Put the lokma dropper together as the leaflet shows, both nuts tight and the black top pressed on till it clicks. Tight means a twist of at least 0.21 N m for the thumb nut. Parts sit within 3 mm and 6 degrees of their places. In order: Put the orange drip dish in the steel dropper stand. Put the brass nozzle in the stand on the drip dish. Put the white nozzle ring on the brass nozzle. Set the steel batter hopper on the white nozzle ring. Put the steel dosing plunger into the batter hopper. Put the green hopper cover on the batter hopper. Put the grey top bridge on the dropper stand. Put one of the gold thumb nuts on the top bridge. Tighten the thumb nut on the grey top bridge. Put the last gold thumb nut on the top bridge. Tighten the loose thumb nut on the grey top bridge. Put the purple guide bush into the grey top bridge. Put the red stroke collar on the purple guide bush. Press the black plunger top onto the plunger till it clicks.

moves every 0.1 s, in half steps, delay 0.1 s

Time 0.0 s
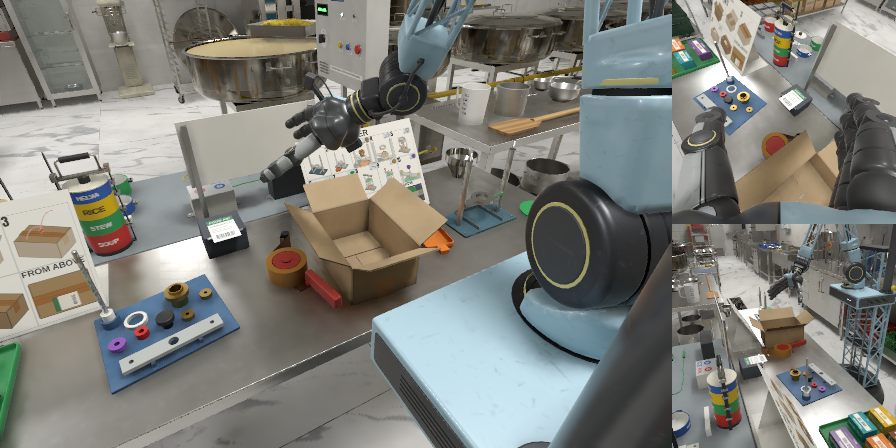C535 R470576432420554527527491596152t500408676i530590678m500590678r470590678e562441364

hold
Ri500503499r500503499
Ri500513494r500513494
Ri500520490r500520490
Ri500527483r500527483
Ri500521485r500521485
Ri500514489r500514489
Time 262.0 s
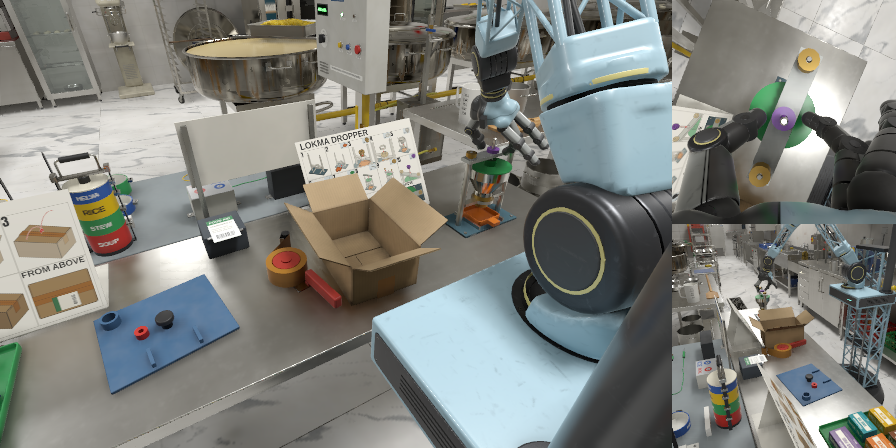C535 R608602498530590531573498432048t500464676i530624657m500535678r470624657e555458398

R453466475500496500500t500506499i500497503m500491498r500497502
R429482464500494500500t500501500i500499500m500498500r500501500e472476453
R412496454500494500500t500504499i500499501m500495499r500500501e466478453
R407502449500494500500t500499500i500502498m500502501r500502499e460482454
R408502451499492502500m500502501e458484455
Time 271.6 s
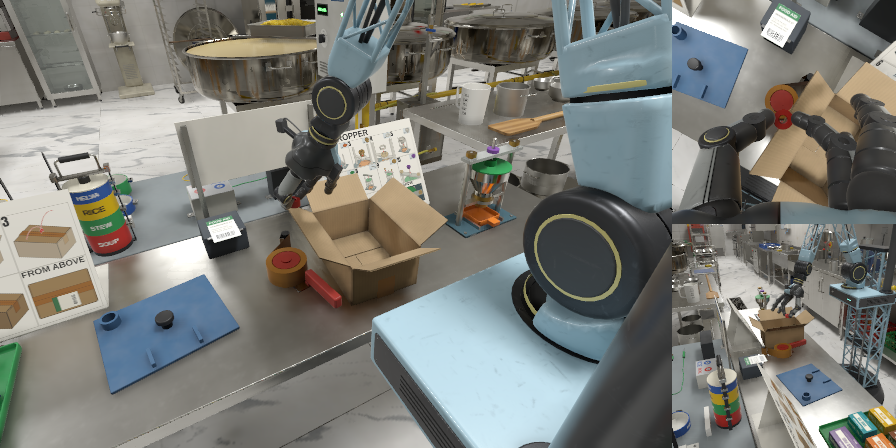C535 R475602431462587530561499579021t500476676i530595676m500520677r470595676e549445369

R611484557501528498500
R606484554502526500500
R604486553500524500500
R606486554500526498500i500499500m500487495
R613484559501528498500t500504499m500493498r500499501
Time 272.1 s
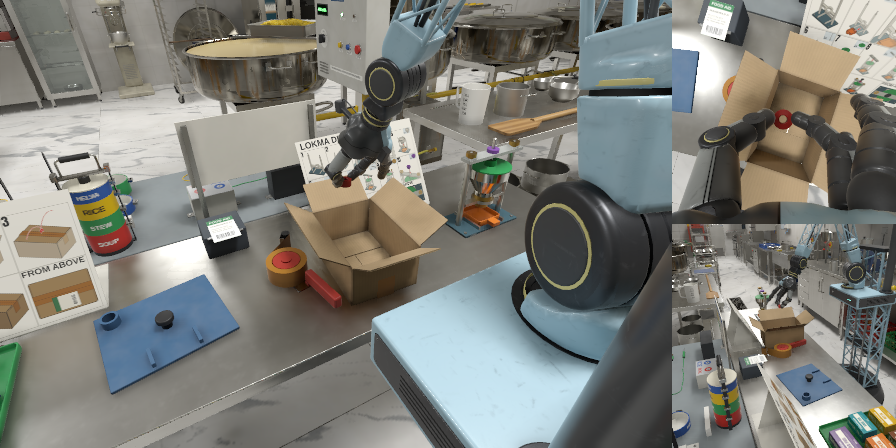C535 R507598447471587539580500560021t500476676i530595676m500520677r470595676e565442366

R613482559502528500500i500502499m500494498r500502499
R616482560500530500500t500505499m500492498
R621482563500530498500t500504499m500493498r500501499
R618482562501530498500t500505498m500492497
R618484560501530498500t500506498m500490497
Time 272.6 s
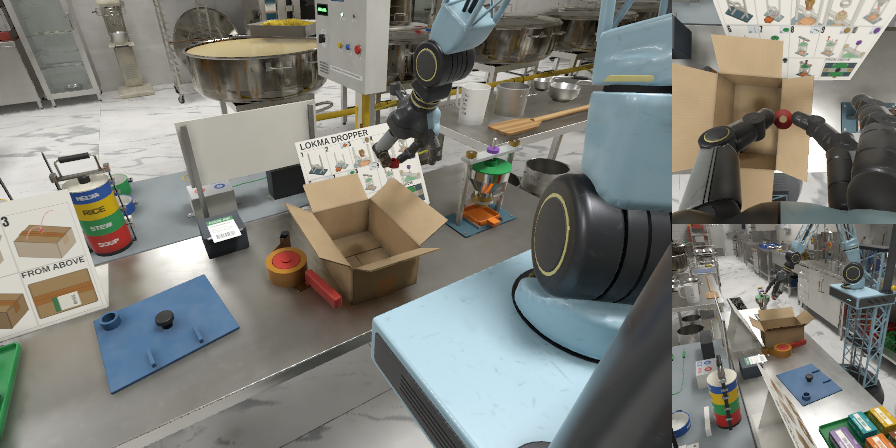C535 R535594461482588545592499539022t500475676i530596675m500520678r470596675e573441365

R618484560500530498500t500507498i500499501m500489496r500499501
R618482562500528498500t500508497m500488495
R618482560501528498500t500507498i500498501m500489496
R618482560501530498500t500508497m500488496e519508518
R616482562501530498500t500509497m500487495e518510524
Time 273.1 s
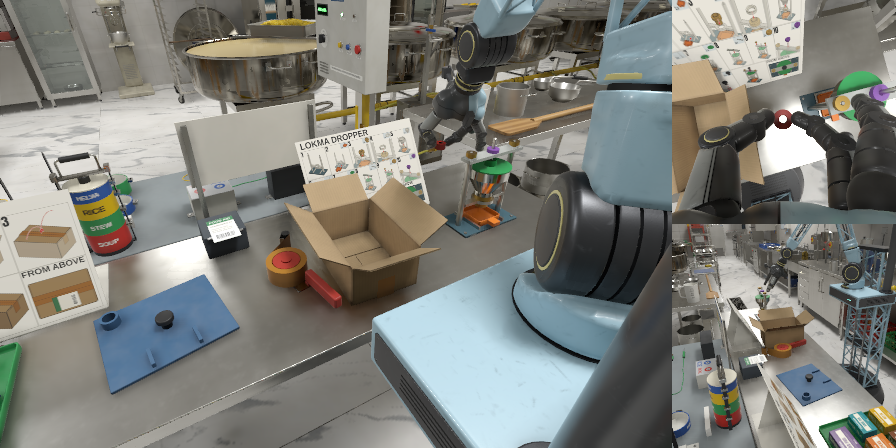C535 R570589478496588548599499511021t500475676i530595676m500520677r470595676e581443368

R621484563501530498500t500508497m500489496r500499500
R614484561502528500500m500487495
R604484555502526500500t500509497
R590488546501524498500t500507498m500489496
R564500534500518498500t500508498m500487496
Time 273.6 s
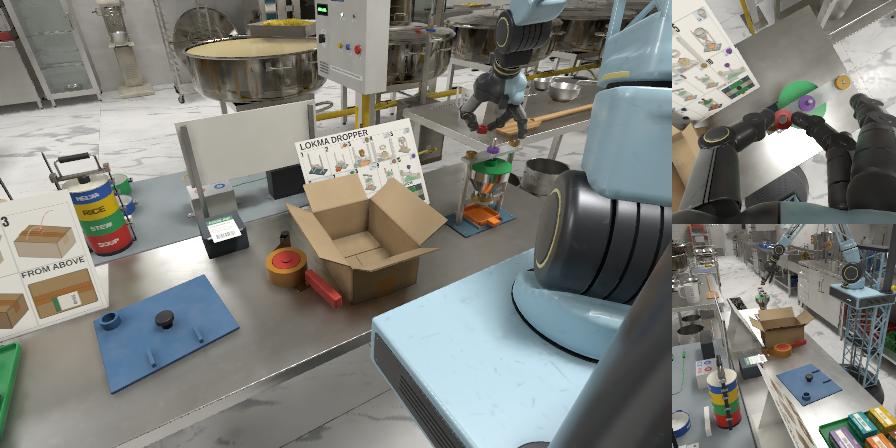C535 R601585494508588548599499485021t500476675i530594676m500520677r470594676e586447376

R538508521501512498500t500509497m500487495
R521516509501506498500t500507497m500489496
R505516505t500506498m500490497
R500514502t500503499m500495498r500501500
R500508500i500504498r500504499
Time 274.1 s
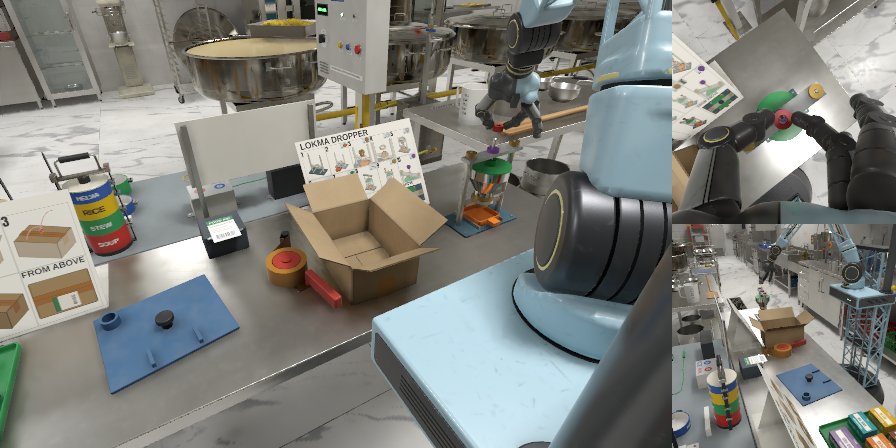C535 R609588498512587547598498478021t500475675i530594676m500520678r470594676e586449381

Ri500505497r500505498
Ri500506497r500505497
hold
hold
R498512500i500502499r500502499
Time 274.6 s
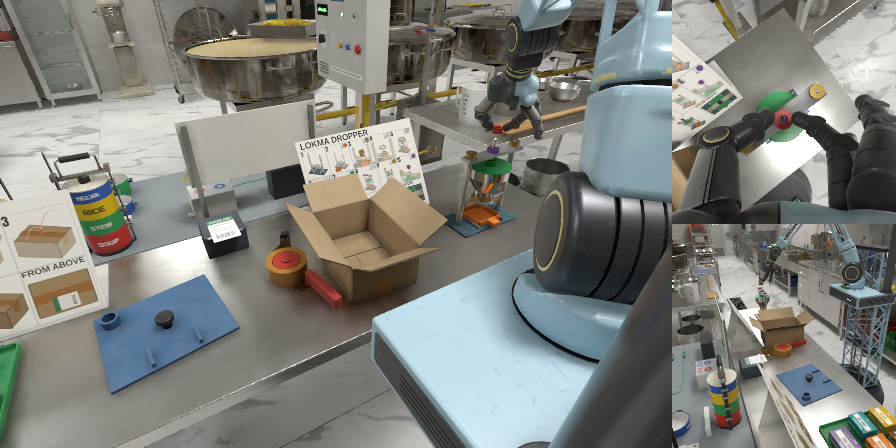C535 R609589498513587547598498478022t500475676i530600673m500520677r470600674e586449382

R498522500502500501500
R498524500
R500516500
R500514498
R500518500
